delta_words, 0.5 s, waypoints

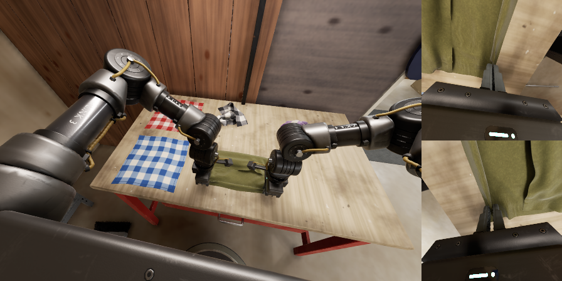R 219 615 253, 0 100 1, 18 -1 98, 8. L -21 613 292, 0 100 -1, -18 0 -98, 2. Base. Camera 1451, 0 77 64, 100 0 0

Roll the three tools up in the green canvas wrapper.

R right 2 up 25 away 13 tipnear 1 close 2 L right 2 up 26 away 12 tipaway 0 close 2 B500500500
